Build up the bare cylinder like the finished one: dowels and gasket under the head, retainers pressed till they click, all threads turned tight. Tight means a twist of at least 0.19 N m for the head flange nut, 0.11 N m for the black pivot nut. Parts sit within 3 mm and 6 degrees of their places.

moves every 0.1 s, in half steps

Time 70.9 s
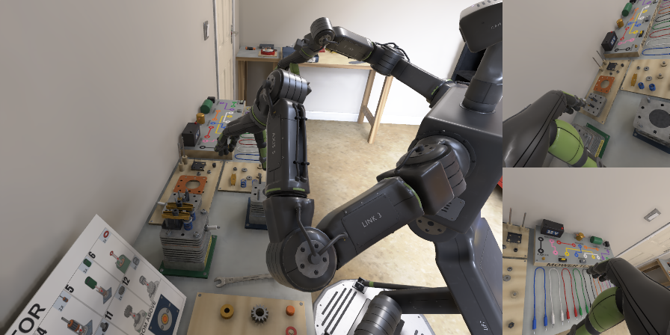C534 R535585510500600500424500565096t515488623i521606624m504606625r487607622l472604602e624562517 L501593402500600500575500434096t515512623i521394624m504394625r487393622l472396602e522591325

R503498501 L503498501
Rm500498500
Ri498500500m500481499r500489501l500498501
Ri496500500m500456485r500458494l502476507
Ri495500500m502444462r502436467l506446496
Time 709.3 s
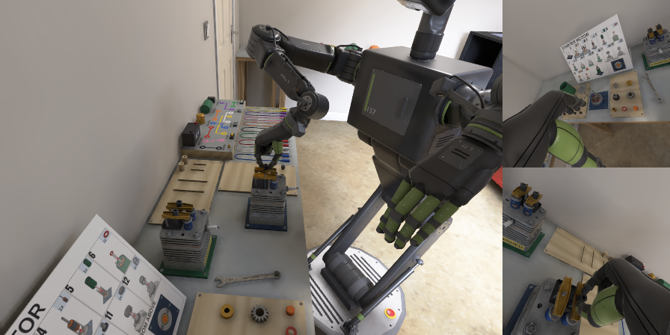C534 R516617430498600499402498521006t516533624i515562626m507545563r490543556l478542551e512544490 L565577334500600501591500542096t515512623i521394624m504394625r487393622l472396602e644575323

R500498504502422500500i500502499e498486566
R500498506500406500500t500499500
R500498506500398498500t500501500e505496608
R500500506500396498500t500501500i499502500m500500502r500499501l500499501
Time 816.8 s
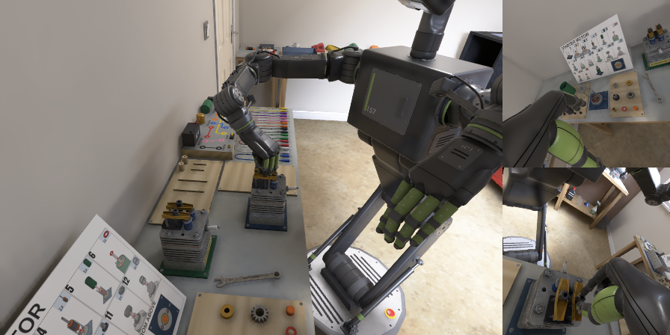C534 R514617422500600499587499451002t514535625i516559626m506544574r490541565l479540559e509566502 L565577334500600501591500542096t515512623i521394624m504394625r487393622l472396602e644575323

R500500506498596500500t503515495i503483494e507486588
R502498506498596500500t502515495m500500497r500500497
R502498504500592500500m500500497r500500497l500500498e512462562
R502500504500584500500t504514495m500500497l500500498
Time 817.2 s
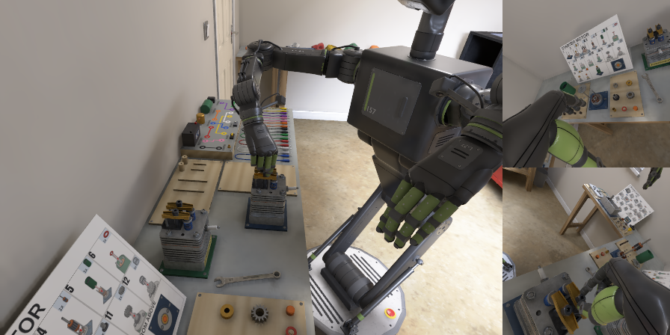C534 R514617422499600499535499406001t513535624i517559626m506544570r490540561l479540556e511560518 L565577334500600501591500542096t515512623i521394624m504394625r487393622l472396602e644575323

R502498504498574500500m500500497r500500497l500500498e511452528
R502498504498566500500m500500497l500501498
R504498504498562500500m500500497r500501497l500501498e506460502
R504498504500562500500
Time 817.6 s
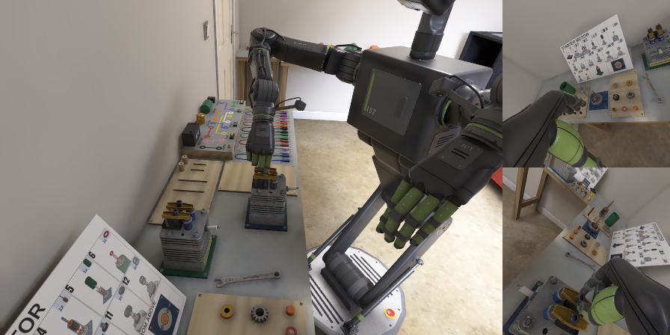C534 R514617422499600498487498401001t514535624i517559626m506544566r490541558l479541553e513551522 L565577334500600501591500542096t515512623i521394624m504394625r487393622l472396602e644575323

R504500504500562500500t505515496m500500497r500501498l500501498
R504500502500564500500
R504498502500574500500e491502464
R504498502500588500500m500501499r499501499
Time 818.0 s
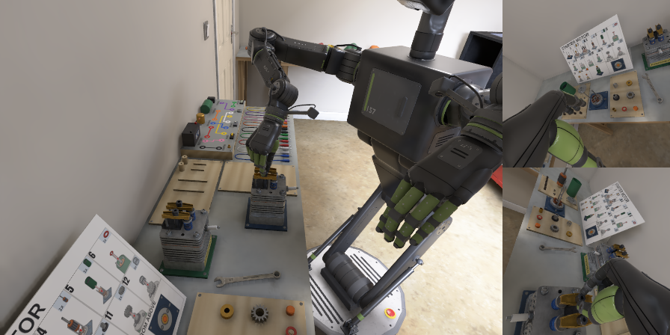C534 R514617422499600498439498421001t514536625i517559626m506544564r490541557l478541552e512550518 L565577335500600501591500542096t515512623i521394624m504394625r487393622l472396602e644575323

R506500500500598502500
R506500500500604502500e489502396
R504498500500608500500
R504498498500608500500t506514495r500501499l500500499e504504386
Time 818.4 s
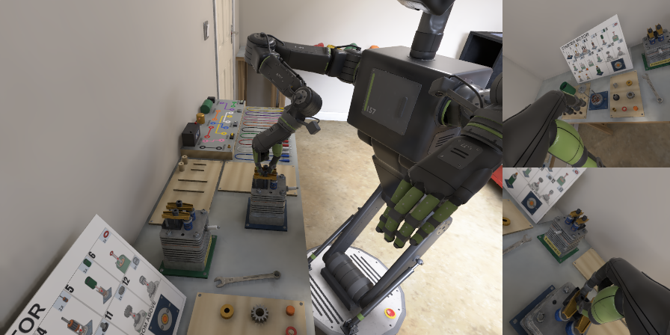C534 R515617422499600498401499487002t514535625i517559626m506545563r490542556l478542551e510551498 L565577334500600501591500542096t515512623i521394624m504394625r487393622l472396602e644575323

R504498498502596502500e513492396
R504498498502582502500e519472413
R504498498500554500500e518468443
R502496500500524500500
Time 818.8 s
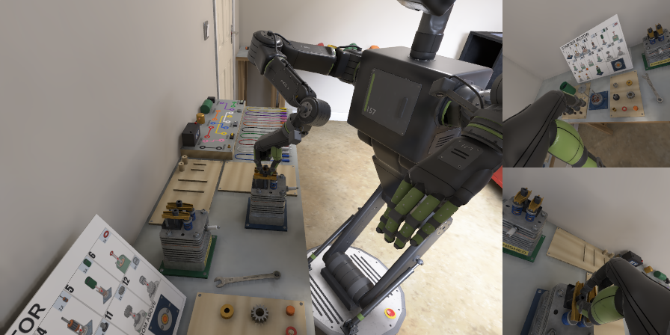C534 R515617422498600499407498537002t514536624i517559626m506545563r490543556l478542551e513547482 L565577334500600501591500542096t515512623i521394624m504394625r487393622l472396602e644575323

R502496500
hold
Ri502484494
R502498498500496500500t503507498i500492497
R502498500500490500500t500499500i500501500
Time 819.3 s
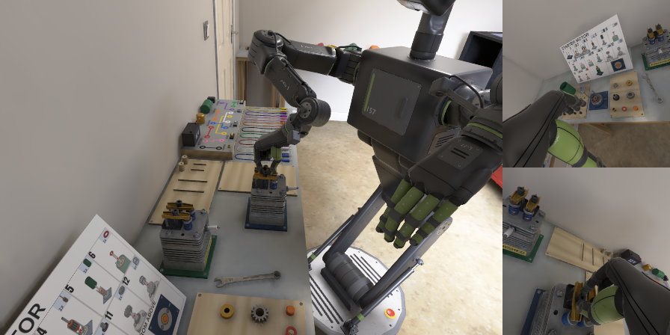C534 R515617422498600499407498537002t515535624i517559626m506545563r490543556l478542551e513547481 L565577335500600501591500542096t515512623i521394624m504394625r487393622l472396602e644575323

R502498500500474500500t500497500i500502500
R502498500500452500500t500495500i500504500
R500498504500430500500t500494500i499505499m500499503r500498502l500499502e494488554
R500496506500410500500t501497500m500498504r500499504l500499503
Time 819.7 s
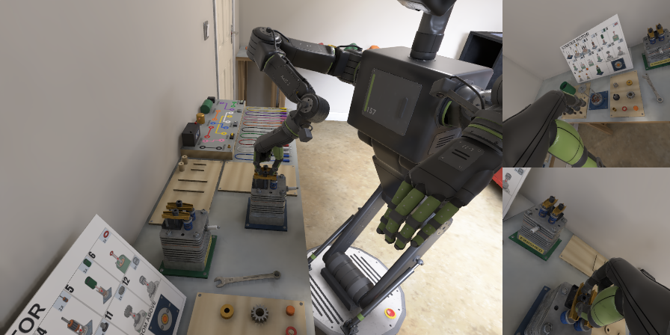C534 R515617422498600499400498504009t514531624i516564626m506545564r490542556l478541551e512545489 L565577334500600501591500542096t515512623i521394624m504394625r487393622l472396602e644575323

R500496506500398500500t500499500i499501499m500499508r500497505l501498506e495490598
R500496504500396500500i499499500r500499506l501500504
R500496504500398500500l501500502e507500598
R500494502500400500500i500498500m500500502r500500504l500500502e513492584
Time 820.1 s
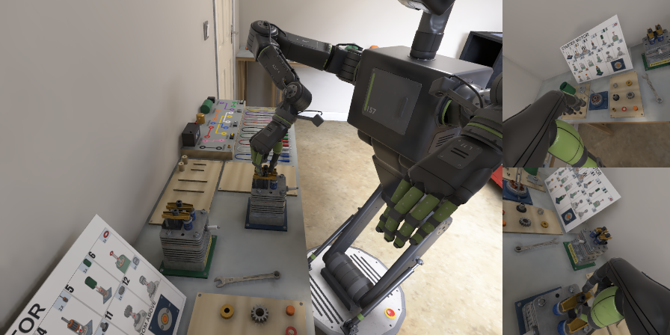C534 R515617422499600499425498433010t515530624i515565626m506543571r490540563l478540556e512544510 L565577335500600501591500542096t515512623i521394624m504394625r487393622l472396602e644575323

R500494502498410500500m500500502r500500502e516478556
R498494502498430500500m500500502r500500502
R498494502498442500500m500500502l500500502
R498496502500448500500r500500501
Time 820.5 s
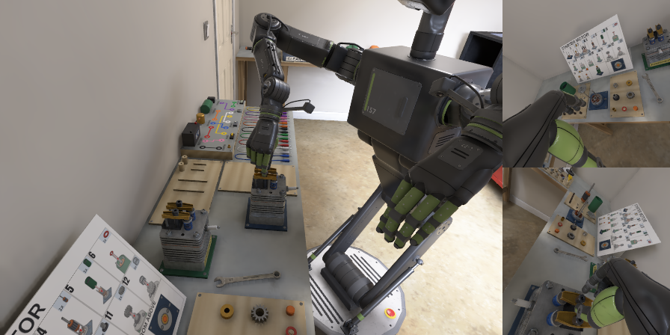C534 R515616422499600498473498404009t515530624i515564626m506543573r490540565l478540558e515539518 L565577334500600501591500542096t515512623i521394624m504394625r487393622l472396602e644575323

R498498502500448500500r500500501l501500501e498514506
R498498502500448500500t500499500e490548512
R500500502500446500500l501499501e484576511
R500500504500444500500e484582501
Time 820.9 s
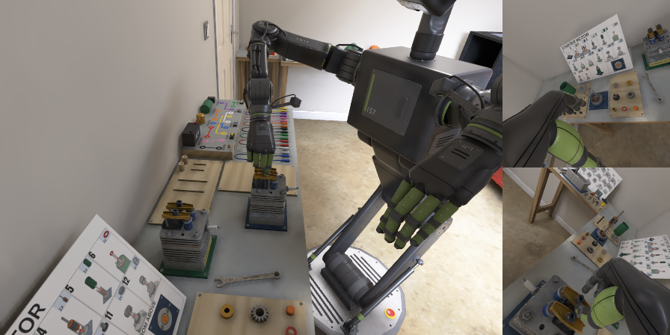C534 R514616422500600498512498401009t515530624i515564626m506543574r490540566l479539559e513548520 L565577334500600501591500542096t515512623i521394624m504394625r487393622l472396602e644575323

R500502504500432500500e486592490
R502504502500418502500
R502504502500406502500
R500498498500398502500
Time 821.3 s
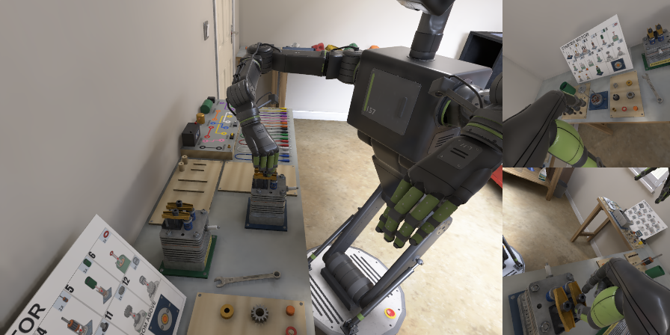C534 R514617422500600499565499424009t515529624i515564626m506543574r490540566l479539560e510563513 L565577335500600501591500542096t515512623i521394624m504394625r487393622l472396602e644575323

R502500500500404500500
R502498500500418500500
R502498502500444500500
R502498504502474502500
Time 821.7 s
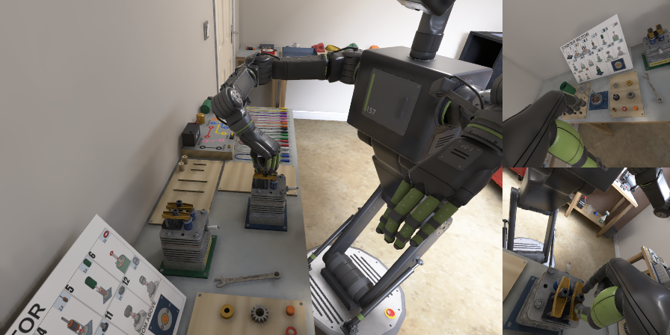C534 R514617422501600499596498474009t515529624i515564626m506543574r490540566l479539560e509567497 L565577334500600501591500542096t515512623i521394624m504394625r487393622l472396602e644575323

hold
hold
R500498502500500500500
R500498502
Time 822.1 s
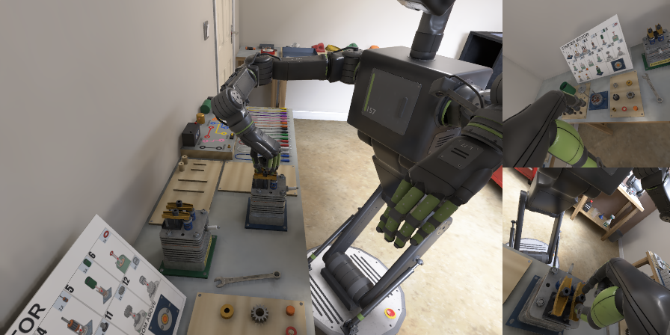C534 R514617422500600499597499476009t515529624i515564626m506543574r490540566l479539560e509566496 L565577335500600501591500542096t515512623i521394624m504394625r487393622l472396602e644575323

hold
Rt500505500i500495500
R500498504498498500500
R500498504498496500500i500494500
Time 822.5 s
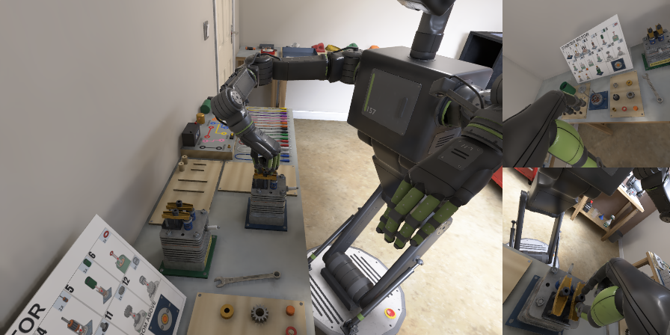C534 R514617422501600499597499477005t515533624i515561626m506543574r490540566l479539560e509566496 L565577334500600501591500542096t515512623i521394624m504394625r487393622l472396602e644575323

R500498502t500504500i500499500
R500498502500514500500t500504500e498494506
R500500504500540500500t500503499i501494498l500500499
R502500506500566500500t501508497i502488496m500500498r500500497l500500498
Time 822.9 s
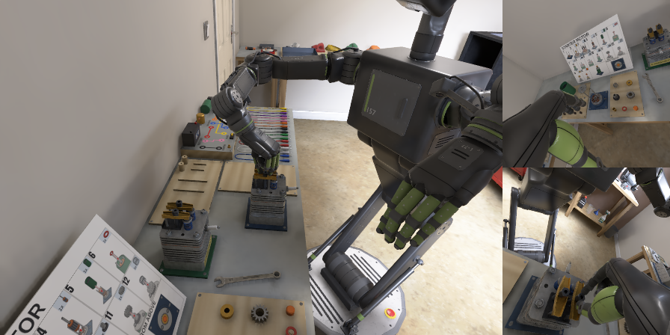C534 R514617422500600499594499465002t515535625i515561626m506543574r490540566l479539560e509566500 L565577334500600501591500542096t515512623i521394624m504394625r487393622l472396602e643576323

R502500506500584500500t502512495i503483494m500500497l501500497e505492578
R500500504498594500500t503513495m500500497r500500497
R500498504498598500500m500500497r500500497l501501497
R502498504498592500500m500500497r500500497e514454562
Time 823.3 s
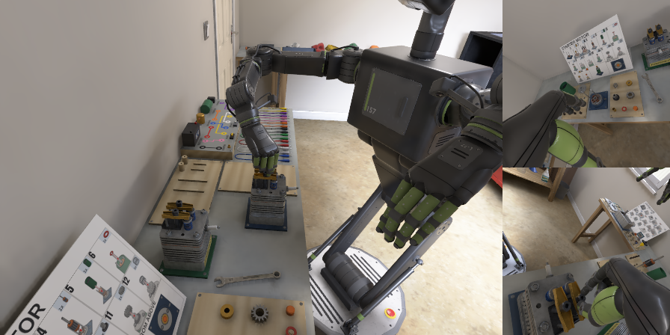C534 R514617422500600499551499414001t513535623i516559626m507544571r490540563l479539557e511563516 L565577335500600501591500542096t515512623i521394624m504394625r487393622l472396602e644575323

R502498504498580500500m500500497r500500497l500500498 Le496500500
R502498504498572500500t506513496m500500497r500500497l500500498
R502498504498568500500e506472514
R504500506500566498500t508513496m500500497r500501497l500501498e502506506
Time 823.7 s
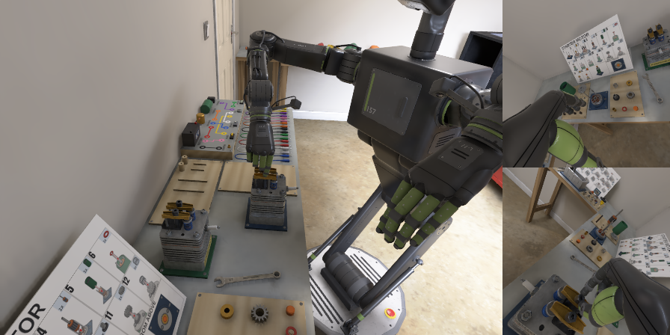C534 R514617422499600498499498400000t511536623i516558625m507544567r490540559l479540554e513553522 L565577334500600501591500542096t515512623i521394624m504394625r487393622l472396602e644575323

R508500506500566498500e496540504
R508500504500566500500t509512496m500500497l500501498e494542492 Le500498500
R506500504500564500500
R506506504500548500500t503504499i501491497m500501498r499501499l500501499
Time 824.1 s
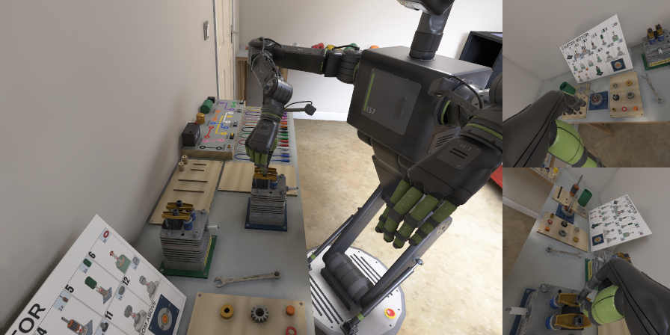C534 R514616422499600497452497412000t514541622i517554624m507544564r490541557l478541552e512559521 L565577335500600501591500542096t515512623i521394624m504394625r487393622l472396602e644575323

Rt502505499i501492497
R504508502502506500500t502506498i501490496r500502499
hold
Ri502490496
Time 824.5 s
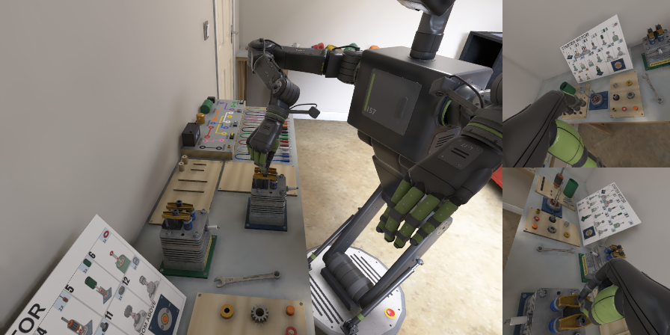C534 R514616422498600497444496417000t513541622i516554624m507545563r490542556l478541551e511560519 L565577335500600501591500542096t515512623i521394624m504394625r487393622l472396602e644575323

R504504504t503505499i502492497m500500501r500500501
R504502504502502500500t502498501i500500499m500500504r500499504l501498502
R504498504502518500500t502491502i499508501m500499509r500497505l501498506
R504496502502542500500t501488502i498510501m499499509r500499505l500499505
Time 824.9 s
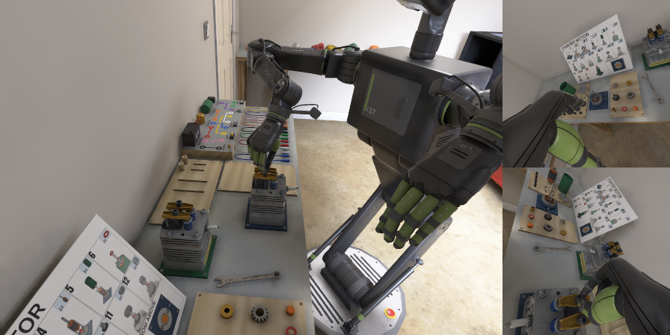C534 R514615422498600498436497423000t515537623i516558624m507544569r490540561l479539555e511559518 L565577334500600501591500542096t515512623i521394624m504394625r487393622l472396602e644575323

R504496502500562500500t501487502i498510501l500499503
R502496500500572500500t500493501i499505501m500500503r500500502l500500502e490496430
R500498500500570500500t500498501r500500502
R500500502500564500500t500501500m500500501l500500502
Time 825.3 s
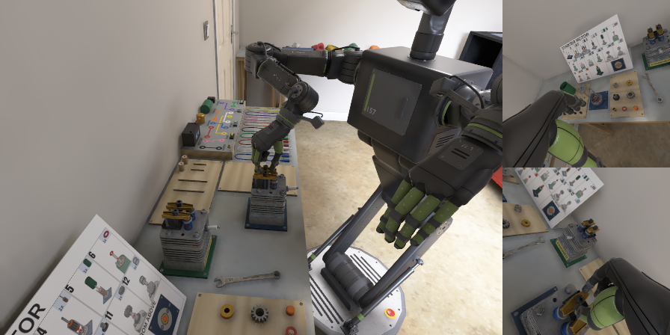C534 R515615422498600498407498465011t515528625i515565626m507544574r490541564l479539558e509559505 L565577334500600501591500542096t515512623i521394624m504394625r487393622l472396602e644575323

R502502504500546500500r500500502
R502504502i500499500r500500502
R502506502l500500501
R500506504
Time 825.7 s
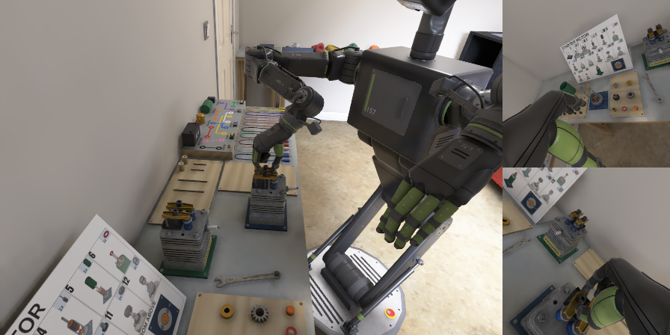C534 R515617422498600499402498478010t515529624i515564626m506544574r490541566l478539559e509561499 L565577334500600501591500542096t515512623i521394624m504394625r487393622l472396602e644575323

hold
hold
R502500502i500498499
Rt500504500i501494500
R502500502
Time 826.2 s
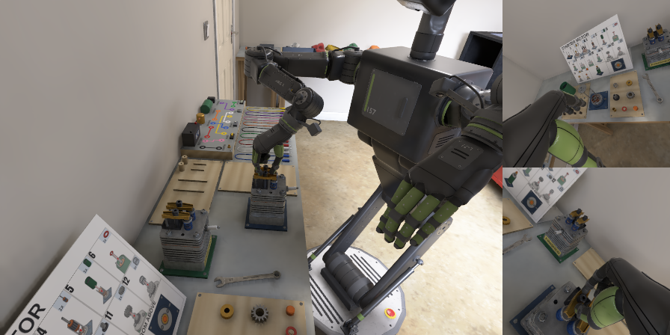C534 R515617422498600499402498478008t515530624i515562625m506544574r490541566l478539560e509561499 L565577334500600501591500542096t515512623i521394624m504394625r487393622l472396602e644575323

R500500502t500504500i500495500
Rt500504500i500501499
hold
Rt501508498i502488497
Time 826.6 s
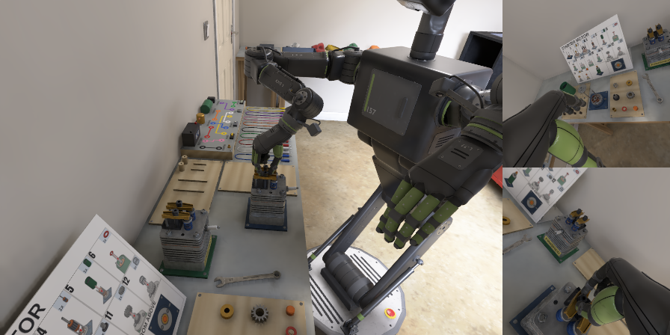C534 R515617422498600499402498478004t515534624i516561625m506544574r490541566l478539560e509562499 L565577334500600501591500542096t515512623i521394624m504394625r487393622l472396602e644575323

Rt503525489i506469487m500500497r500500498l501500498
Rt506540476i510455472r500500497
Rt507544471i511454466m500500497l501501497
R502498502500502500500t507545471i511454467m500500497r500500497
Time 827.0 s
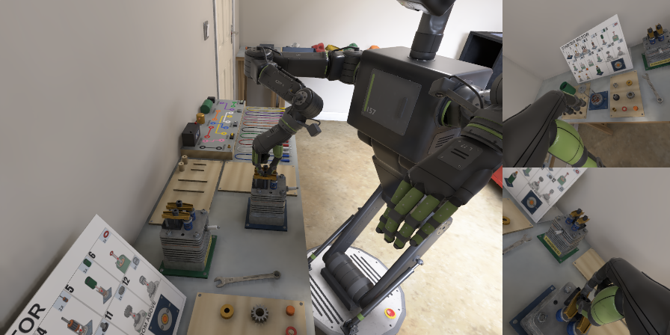C534 R515618422498600499402498478000t516536623i516558625m506544572r490541563l479539557e509562499 L565577334500600501591500542096t515512623i521394624m504394625r487393622l472396602e644575323

R502498502500512502500m500500497r500500497l501500498
R500498504498520500500t506542473i511452466m500500497l500500498
R500498504500524500500t507542473m500500497r499500497l500500498
R498498504500526500500e501496476
